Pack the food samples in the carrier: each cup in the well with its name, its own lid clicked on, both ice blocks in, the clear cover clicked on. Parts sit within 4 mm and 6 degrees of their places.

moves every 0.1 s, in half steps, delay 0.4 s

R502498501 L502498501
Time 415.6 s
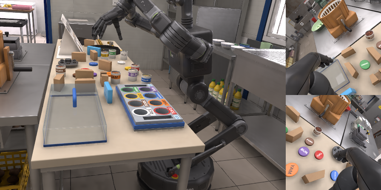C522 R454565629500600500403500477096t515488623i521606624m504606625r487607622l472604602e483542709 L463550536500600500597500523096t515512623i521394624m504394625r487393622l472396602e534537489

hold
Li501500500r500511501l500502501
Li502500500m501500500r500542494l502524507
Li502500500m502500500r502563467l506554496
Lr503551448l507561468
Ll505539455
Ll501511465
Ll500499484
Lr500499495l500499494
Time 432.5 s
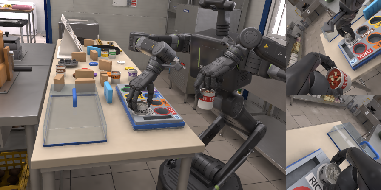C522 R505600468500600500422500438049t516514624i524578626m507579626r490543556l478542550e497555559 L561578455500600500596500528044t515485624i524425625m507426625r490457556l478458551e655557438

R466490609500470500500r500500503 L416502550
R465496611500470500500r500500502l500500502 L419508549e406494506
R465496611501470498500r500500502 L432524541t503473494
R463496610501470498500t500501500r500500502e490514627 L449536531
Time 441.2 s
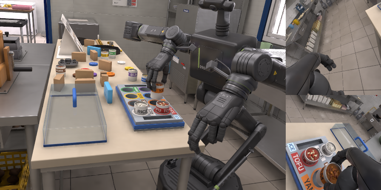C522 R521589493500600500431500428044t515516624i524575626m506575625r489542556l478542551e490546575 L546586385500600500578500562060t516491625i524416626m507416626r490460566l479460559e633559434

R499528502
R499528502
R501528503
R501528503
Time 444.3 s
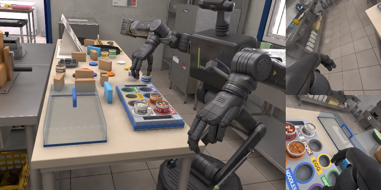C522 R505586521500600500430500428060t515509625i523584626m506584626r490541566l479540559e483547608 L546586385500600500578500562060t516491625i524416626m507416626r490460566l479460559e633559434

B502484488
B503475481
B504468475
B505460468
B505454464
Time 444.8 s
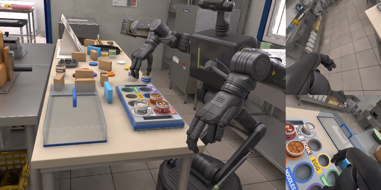C522 R504586522500600500430500429060t515509625i523584626m506584626r490541566l478539560e483547610 L545586386500600500579500562060t516491625i524416626m507416626r490460566l479460559e631559435

B505448459
B505443456
R503498504 B506439452
B506435449
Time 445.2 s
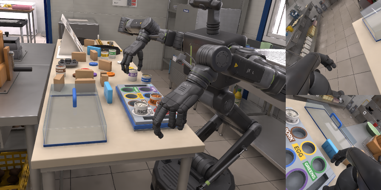C522 R491586541500600500425500434060t515509625i523584626m506584626r490541566l478539560e477547630 L521586403500600500583500555060t516491625i524416626m507416626r490460566l479460559e612559444

B506432446
B506431446
B506430445
B506431446
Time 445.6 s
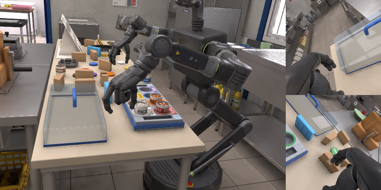C522 R473586576500600500417500445060t515509625i523584626m506584626r490541566l478539560e470547666 L484586435500600500590500544060t516491625i524416626m507416626r490460566l479460559e579559463

B506434448
B506436450
B506439452
B505443456
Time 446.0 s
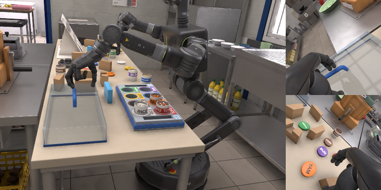C522 R456586622500600500409500460060t515509625i523584626m506584626r490541566l478539560e469547711 L444586481500600500596500528060t516491625i524416626m507416626r490460566l479460559e542559494

L501496503 B505449461
B505456465
B504463470
B503471477
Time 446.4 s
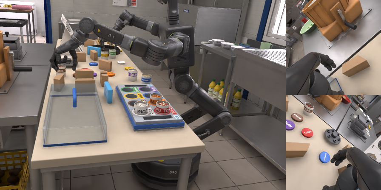C522 R448586667500600500403500474060t515509625i523584626m506584626r490541566l478539560e474547753 L414586530500600500599500513060t516491625i524416626m507416626r490460566l479460559e513559527

B503478483
B502486489
hold
hold
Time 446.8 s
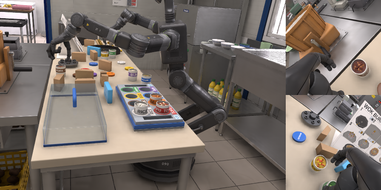C522 R447586700500600500401500485060t515509625i523584626m506584626r490541566l478539560e482547782 L397586568500600500600500502060t516491625i524416626m507416626r490460566l479460559e496559553

hold
hold
hold
hold
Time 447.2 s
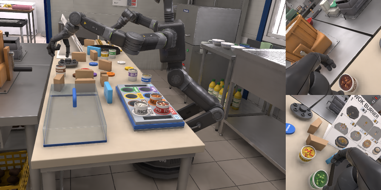C522 R447586711500600500401500489060t515509625i523584626m506584626r490541566l478539560e485547792 L393586581500600500600500498060t516491625i524416626m507416626r490460566l479460559e491559562

R505520507 L502516508
R509542509500502500500 L501540512500502500500
R507562508 L501560510
R504566505 L501564507
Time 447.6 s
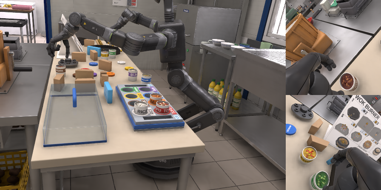C522 R447586710500600500401500489060t515509625i523584626m506584626r490541566l478539560e485547791 L393586579500600500600500499060t516491625i524416626m507416626r490460566l479460559e491559562

R504560502 L503558504
R504542502 L501542503
R504522502 L502520501
hold
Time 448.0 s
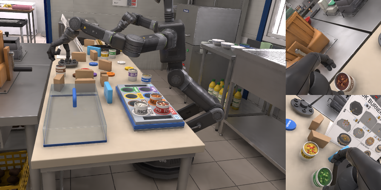C522 R448594711500600500401500490060t515509625i523584626m506584626r490541566l478539560e486551793 L393593581500600500600500498060t516491625i524416626m507416626r490460566l479460559e491562562

hold
hold
hold
R501500503t500504500i500496500m500495500 L502498501t499495500i500504500m500506500
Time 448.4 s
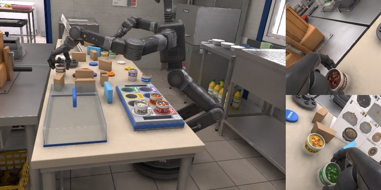C522 R448603712500600500401500489060t515509625i523584626m506584626r490541566l478539560e485557793 L393603581500600500600500498060t516491625i524416626m507416626r490460566l479460559e492566561

hold
R502500501t500504500i500496500m500495500 L504498502i500505500
Rt500504500i500495500m500494500 Lt500496500i500505500m500506500
Rt500504500i500495500m500494500 Lt500496500i500505500m500506500
Rt500504500i500495500m500494500 Lt500501500i500505500m500501500
Rt500500499i500499499m500499499 L501498503t500499500i500501500m500502499
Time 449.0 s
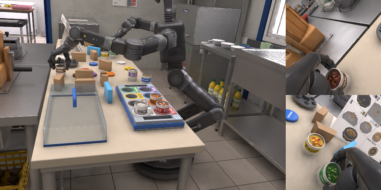C522 R448604712500600500401500489054t515512625i523582626m506581626r490541566l478539560e485557793 L393603581500600500600500498053t515488625i524419626m507420626r490460566l479460559e493566561

Rt500510499i500495499m500495498r500500499l501500499 Lt501489499i500504499m499506498r500500499l500500499
Rt501521497i499491499m500491497r500500497l501500497 Lt502478496i499508498m499510497r500500497l500500497
Rt502527494i499488498m500488496 Lt502472494i499512498m499513496
Ri499488498r500500497l501500497 Lr500500497
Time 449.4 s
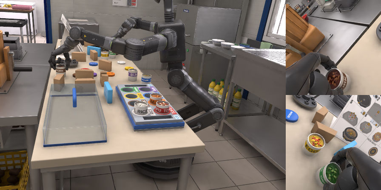C522 R448604711500600500401500489047t515514625i524577626m506575626r490541566l478539560e485557793 L393604581500600500600500498048t515487625i524424626m507423626r490460566l479460559e493566561

R501494503t502527494i499485497m499485496r500500497l501501497 L502492501t502473494i499514498m500515496r500500497l501499498
R501474503e502480501 L502476501l501499498
R502448501r500500497l500500498 L502454501r500500497l500499498
R502420501m500486496l500500498 L504432502
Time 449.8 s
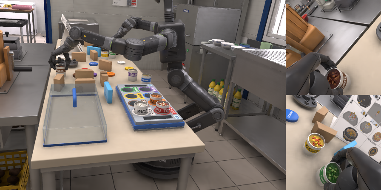C522 R448604711500600500401500489044t515516624i524576625m507575625r490540563l479539557e485557793 L393604581500600500600500498045t515484624i524424625m506425625r490460563l479460557e493566561

R498404495r500501497l500500498 L504418502t501473494m500514496r500499497l500500498
R479408475500504500500 L503416504e485466510
R460424453498506499500 L501424503498500499500l500499498
R443450433498508499500i498486497r500501498l500501499e455462423 L502440501
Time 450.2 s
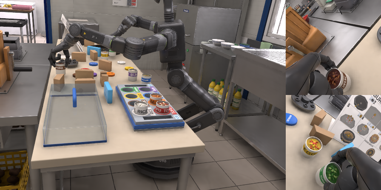C522 R448597711500600500401500490044t515516624i524576625m506574625r490540560l479539554e486554793 L393598581500600500600500498044t515485624i524425626m506425625r490460560l479459554e492565561

R436474424500508500500 L502456501r499499499l500499498
R434490421499508502500 L503472504
R434496421499508502500r499501499l500501499 L503486504
R438498425499508502500 Li498513497r500498499
